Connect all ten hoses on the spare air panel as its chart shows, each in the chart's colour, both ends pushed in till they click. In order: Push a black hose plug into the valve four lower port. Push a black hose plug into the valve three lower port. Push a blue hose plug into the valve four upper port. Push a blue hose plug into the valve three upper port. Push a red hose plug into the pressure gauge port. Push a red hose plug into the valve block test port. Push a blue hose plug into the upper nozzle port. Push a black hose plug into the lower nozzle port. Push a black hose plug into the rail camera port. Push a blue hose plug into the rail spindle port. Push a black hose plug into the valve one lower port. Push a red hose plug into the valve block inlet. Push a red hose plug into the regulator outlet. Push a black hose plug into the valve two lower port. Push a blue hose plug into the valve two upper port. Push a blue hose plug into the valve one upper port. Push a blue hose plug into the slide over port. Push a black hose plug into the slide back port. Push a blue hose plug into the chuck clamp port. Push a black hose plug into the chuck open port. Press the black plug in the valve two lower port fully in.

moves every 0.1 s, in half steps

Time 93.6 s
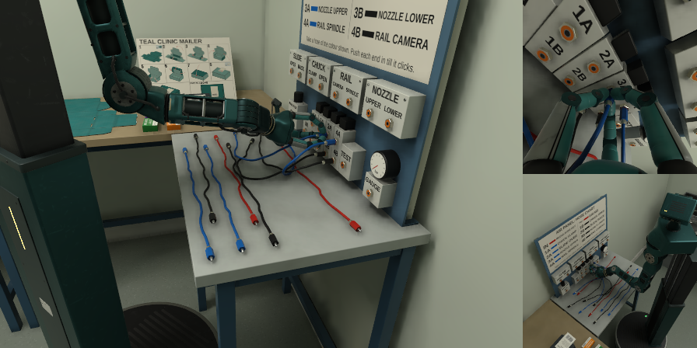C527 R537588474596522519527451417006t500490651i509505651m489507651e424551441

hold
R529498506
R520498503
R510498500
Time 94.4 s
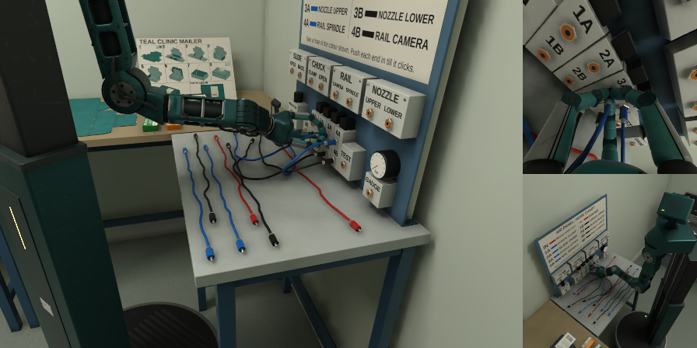C527 R537588474596521519527451417006t500490651i509505651m489507651e422551441

Rm536479468
Rt500531477i464479465m537478465
R496500498t500525484i471483476m530483476
R497500500t500509496i489494494m512493494
R500500500t500499500i501500500m500500501
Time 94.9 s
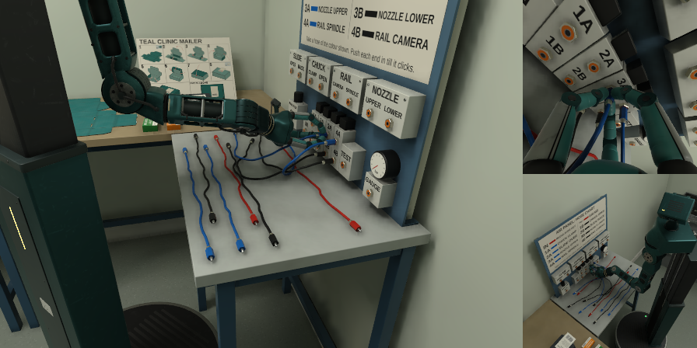C527 R537588474596521518527451417008t500489652i510506652m488507652e422551441

Rt500499500m499500500
Rt500499499i501500499m499501499
Rt500499499i501501499m499501499
R499498498t500494499i505503499m495503499
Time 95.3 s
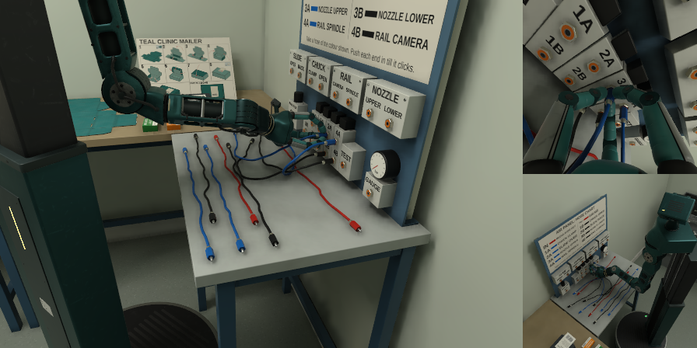C527 R537588474596521518527451417013t500486652i512507651m486508652e422551441

R484492495t500490500i509505500m492504500
R464486489t500492501i507504501m494503501
R445474484m498501501
R434460479500502500500
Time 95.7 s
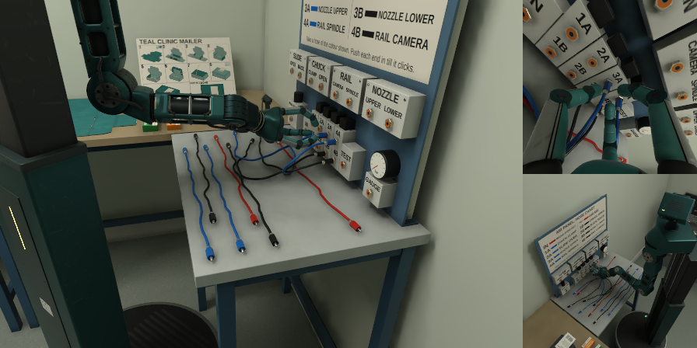C527 R529584471596521518527451417029t500477652i519511652m480512652e415551440

R434452472501512504500
R444452459500524507500
R476476441501532512500
R511504424502536513500
